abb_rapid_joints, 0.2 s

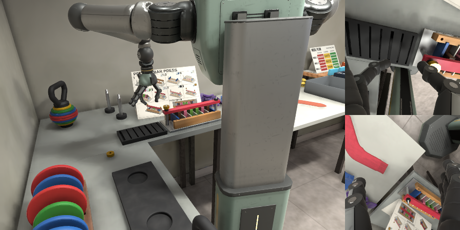R joints 124 54 -125 129 -73 10 10, 421 -264 262, 1 0 -100, -87 49 -1, 126, tips 0 -76 145, 23 74 147, 0 74 147, -23 74 147. L joints 104 61 -120 123 -71 -3 -96, 419 312 163, 0 -2 -100, 42 -91 1, 46, tips 0 35 145, 23 -99 133, 0 -28 146, -23 -102 129. Torso joints 901. Base. Camera -685 317 548, 91 -10 -39, -12 -99 -4
T_ROB_R: MoveAbsJ [124.1,54.5,-125.1,128.9,-72.8,10.4,9.5], vmax, fine, tool0;
T_ROB_R: g_MoveTo 126.1;
T_ROB_R: Set_thumb [0.0,-76.1,145.2];
T_ROB_R: Set_index [23.0,74.3,146.8];
T_ROB_R: Set_middle [0.0,74.4,146.9];
T_ROB_R: Set_ring [-23.0,73.8,146.9];
T_ROB_L: MoveAbsJ [104.3,61.1,-120.1,122.9,-71.0,-3.5,-95.6], vmax, fine, tool0;
T_ROB_L: g_MoveTo 45.6;
T_ROB_L: Set_thumb [0.0,35.2,144.5];
T_ROB_L: Set_index [23.0,-98.8,132.6];
T_ROB_L: Set_middle [0.0,-28.1,145.7];
T_ROB_L: Set_ring [-23.0,-102.1,129.3];
Set_torso [901.3];
Set_base [0.0,0.0,0.0];

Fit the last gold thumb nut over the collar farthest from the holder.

T_ROB_R: MoveAbsJ [124.2,55.3,-125.4,128.9,-72.8,10.3,8.8], vmax, fine, tool0;
T_ROB_R: g_MoveTo 126.0;
T_ROB_R: Set_thumb [0.0,-75.3,145.3];
T_ROB_R: Set_index [23.0,73.7,147.1];
T_ROB_R: Set_middle [0.0,73.5,147.0];
T_ROB_R: Set_ring [-23.0,73.5,147.1];
T_ROB_L: MoveAbsJ [104.4,60.6,-119.9,123.3,-71.2,-3.6,-94.7], vmax, fine, tool0;
T_ROB_L: g_MoveTo 45.3;
T_ROB_L: Set_thumb [0.0,33.4,144.6];
T_ROB_L: Set_index [23.0,-102.1,129.3];
T_ROB_L: Set_middle [0.0,-29.6,146.4];
T_ROB_L: Set_ring [-23.0,-103.3,129.0];
Set_base [-7.9,-42.2,4.3];
